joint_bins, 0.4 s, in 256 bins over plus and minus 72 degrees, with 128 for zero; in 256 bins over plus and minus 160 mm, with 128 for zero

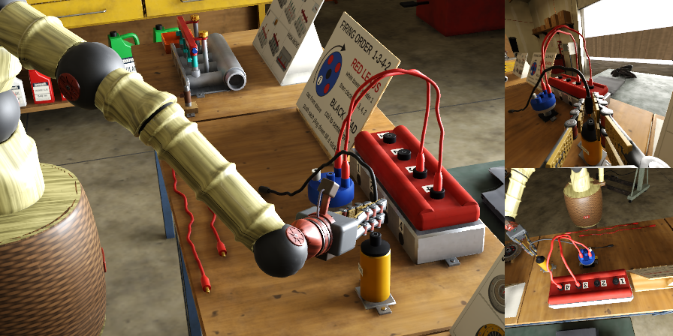R joints 48 24 77 28 82 78 53, 681 -324 199, 77 59 -24, 61 -79 -1, 15. Torso joints 261. Camera 213 -1482 951, 19 86 -47, 97 -25 -6

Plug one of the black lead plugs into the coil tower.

128 130 127 127 128 128 128 1 128
